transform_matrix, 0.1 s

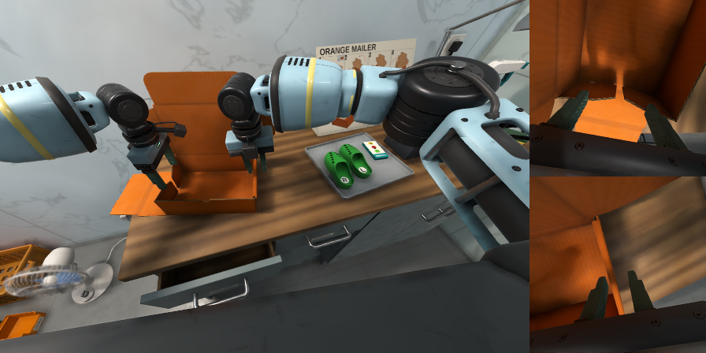R 524 -36 109, -1 -13 -99, -10 -99 13, 30. L 555 225 92, 0 -1 -100, -99 11 0, 84. Base. Head -8 50. Camera 176 -11 482, 64 -9 -76, -14 -99 0
right matrix: 0.995 -0.104 -0.011 0.524 -0.104 -0.986 -0.128 -0.036 0.003 0.129 -0.992 0.109; gripper: 0.030
left matrix: -0.113 -0.994 0.001 0.555 -0.994 0.113 -0.012 0.225 0.011 -0.002 -1.000 0.092; gripper: 0.084
base: 0.000 0.000 0.000
head: -0.138 0.872

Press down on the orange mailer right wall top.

right matrix: 0.995 -0.102 -0.013 0.525 -0.103 -0.984 -0.142 -0.040 0.002 0.143 -0.990 0.098
left matrix: -0.117 -0.993 -0.006 0.555 -0.993 0.117 -0.007 0.227 0.008 0.005 -1.000 0.081; gripper: 0.086
